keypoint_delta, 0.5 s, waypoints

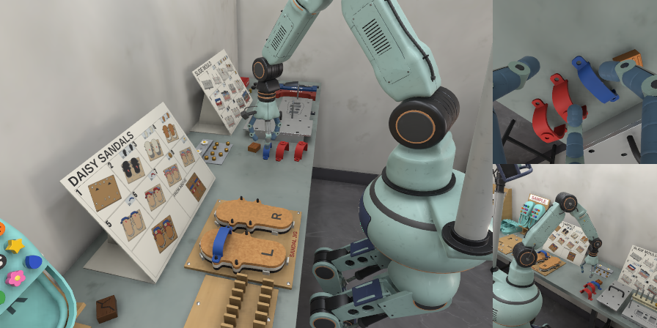R 62 509 955, -1 100 -1, -9 1 100, 63, tips 0 -47 146, 31 18 147, -31 18 147. Base. Camera 587, -1 54 84, 100 1 0

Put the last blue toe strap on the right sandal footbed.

R512521546475500499526499505t500499500i500500500m500500500 B500500500
